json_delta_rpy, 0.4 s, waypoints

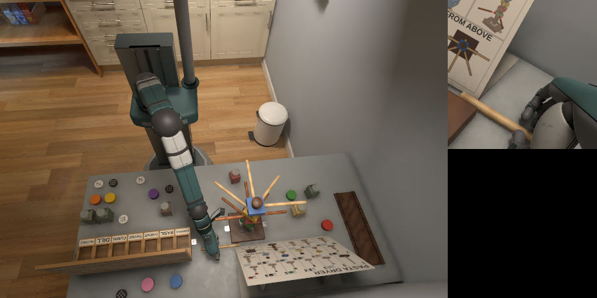R 681 256 6, 3 28 -96, 100 1 3, 8, tips 17 30 106, 18 64 107, 6 43 74. Base. Camera 841 231 1115, -51 7 -86, 9 100 3

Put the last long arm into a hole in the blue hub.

{"arm": {"position": {"x": -0.1, "y": 4.1, "z": -13.5}, "rotation": {"roll": -0.3, "pitch": -0.7, "yaw": 0.7}, "thumb": {"thumb_x": 0.8, "thumb_y": -0.5, "thumb_z": 1.1}, "index": {"index_x": 0.0, "index_y": 0.1, "index_z": -0.1}, "middle": {"middle_x": -0.3, "middle_y": 0.0, "middle_z": -0.5}}, "base": {"forward": 0.1, "left": 0.0, "turn_left": 0.0}}
